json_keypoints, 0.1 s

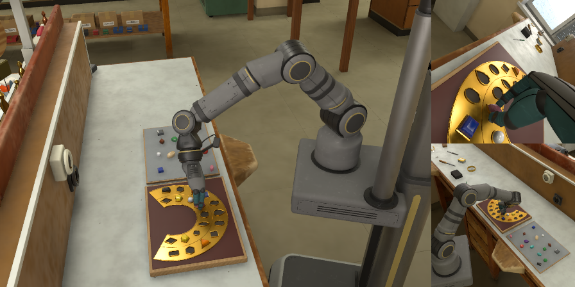R 412 300 28, 0 1 -100, -37 93 1, 4, tips 13 27 105, 13 51 106, 5 37 57. Base. Camera 155 1106 808, 20 -79 -57, -97 -23 -3
{"arm": {"points": [411.4, 298.6, 148.0, 416.4, 288.8, 27.9, 407.5, 311.3, 28.2], "thumb": [13.0, 27.4, 105.1], "index": [13.3, 51.2, 106.1], "middle": [5.1, 37.3, 56.6]}, "base": [0.0, 0.0, 0.000]}

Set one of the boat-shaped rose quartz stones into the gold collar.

{"arm": {"points": [412.2, 299.3, 151.4, 418.0, 287.8, 31.3, 407.6, 313.8, 31.6], "thumb": [13.0, 24.4, 105.1], "index": [13.3, 54.2, 106.1], "middle": [5.0, 37.3, 56.7]}, "base": [0.1, -0.1, 0.000]}
